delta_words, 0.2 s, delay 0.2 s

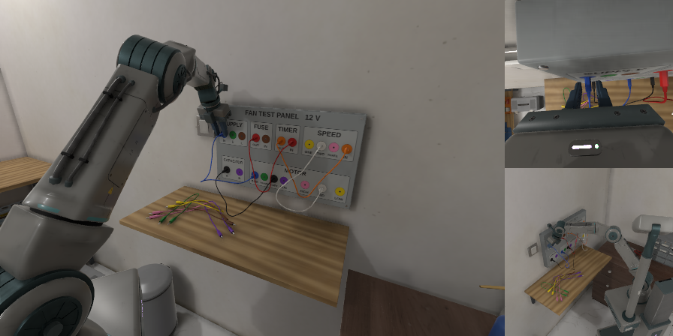R -117 178 903, 19 88 44, 90 2 -43, 26. Base. Camera 487, 1 34 94, 100 -2 0

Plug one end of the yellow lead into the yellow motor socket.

R left 13 up 10 near 29
